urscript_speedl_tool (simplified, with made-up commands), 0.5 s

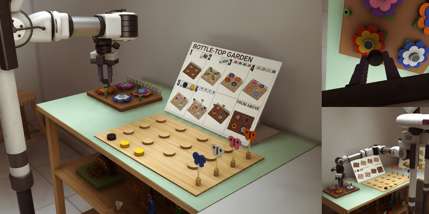R -238 513 1626, 1 100 0, 94 -1 -34, 30. Base. Camera 601, 0 37 93, 100 0 0

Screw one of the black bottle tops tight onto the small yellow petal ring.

speedl(in_tool([0.030, -0.023, 0.040, 0.00, 0.00, -0.11]), a=5)
rq_move(192)
set_base([0.000, 0.000, 0.000])
